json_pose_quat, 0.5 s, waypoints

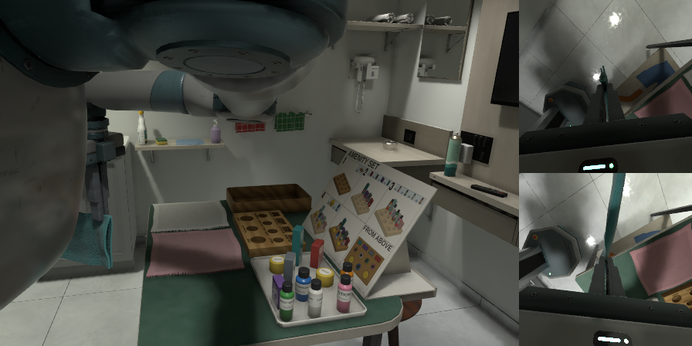R 588 136 210, 1 0 -100, 95 -30 1, 4. L 648 326 210, 0 0 -100, 95 -30 0, 9. Base. Camera -118 -273 525, 95 9 -28, 10 -99 2
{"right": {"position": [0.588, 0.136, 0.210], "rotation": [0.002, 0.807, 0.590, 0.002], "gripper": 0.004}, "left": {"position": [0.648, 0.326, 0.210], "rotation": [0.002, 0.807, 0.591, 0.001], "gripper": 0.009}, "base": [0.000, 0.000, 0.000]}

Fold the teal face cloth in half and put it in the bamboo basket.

{"right": {"rotation": [0.002, 0.808, 0.589, 0.001], "gripper": 0.000}, "left": {"position": [0.649, 0.326, 0.210], "rotation": [0.001, 0.807, 0.591, 0.002], "gripper": 0.006}, "base": [0.017, 0.130, -0.296]}
